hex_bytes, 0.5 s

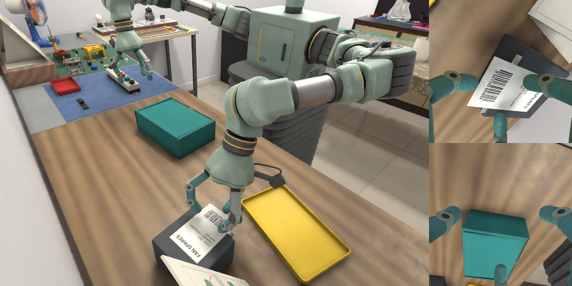R -271 353 873, 15 98 -15, 89 -7 44, 103, tips 0 -60 146, 52 30 147, -51 30 147. L 7 422 321, -25 93 -28, 32 -19 -93, 59, tips 0 38 139, 32 -19 139, -32 -19 139. Base. Camera 512, 1 60 80, 100 -1 0

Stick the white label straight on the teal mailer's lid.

8008008008008008004608008008008008008008008008007D881A87A800800800AD08007C67B97A082E7AD86282F7AC800800800
